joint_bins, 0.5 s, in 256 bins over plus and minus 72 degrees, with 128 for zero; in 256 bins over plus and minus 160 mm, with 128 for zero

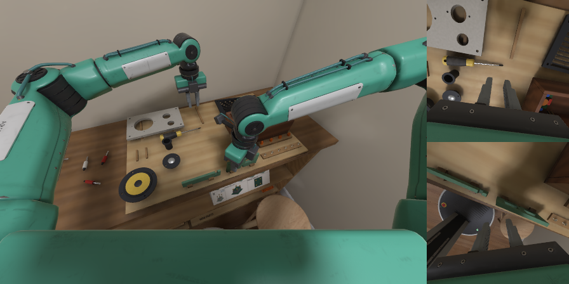R joints 113 30 -110 132 100 -71 43, 380 -81 119, 0 0 -100, 81 -59 0, 32. L joints 94 24 -87 83 93 -95 80, 649 84 169, 0 0 -100, 35 -94 0, 23. Torso joints 553. Base. Head 0 50. Camera 132 0 538, 63 0 -77, 0 -100 0

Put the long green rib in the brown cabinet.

123 114 131 122 126 128 100 74 128 128 128 128 128 128 128 53 128 128 128 128 128 128
